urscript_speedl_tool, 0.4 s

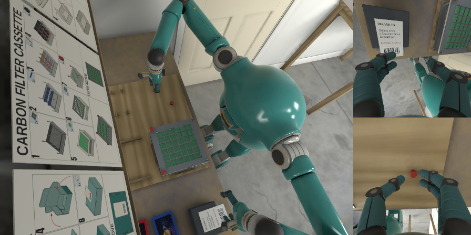R -6 949 597, 0 100 0, -29 0 96, 30, tips 0 -24 146, 12 23 147, -12 23 146. L 278 817 18, -14 94 30, -27 -33 90, 67, tips 0 43 145, 12 -41 147, -12 -41 146. Base. Camera 1004, 10 91 41, 99 -11 0

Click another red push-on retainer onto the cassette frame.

speedl(in_tool([-0.002, 0.007, 0.009, 0.00, 0.00, 0.00]), a=5) # right
rq_move(194) # right
set_thumb([0.000, 0.000, 0.000]) # right
set_index([0.000, 0.000, 0.000]) # right
set_middle([0.000, 0.000, 0.000]) # right
speedl(in_tool([0.000, 0.000, 0.000, 0.00, 0.00, 0.00]), a=5) # left
rq_move(120) # left
set_thumb([0.000, 0.000, 0.000]) # left
set_index([0.000, 0.000, 0.000]) # left
set_middle([0.000, 0.000, 0.000]) # left
set_base([0.000, 0.000, 0.000])
